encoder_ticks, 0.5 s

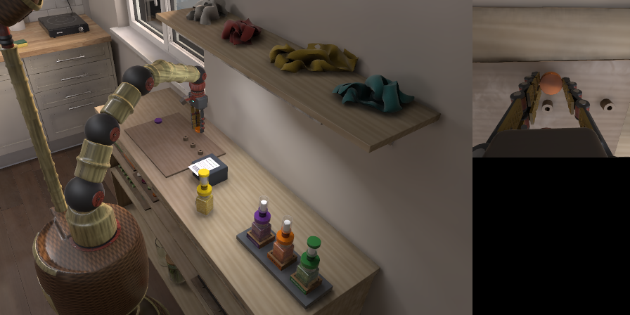R joints -25 36 19 59 0 65 26, 698 319 69, 0 0 -100, -1 -100 0, 39. Torso joints 126. Base. Camera -174 -1080 1112, 50 63 -60, 79 -61 2
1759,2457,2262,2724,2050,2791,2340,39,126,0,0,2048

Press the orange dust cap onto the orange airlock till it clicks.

1819,2366,2271,2792,2051,2806,2279,28,126,0,0,2048
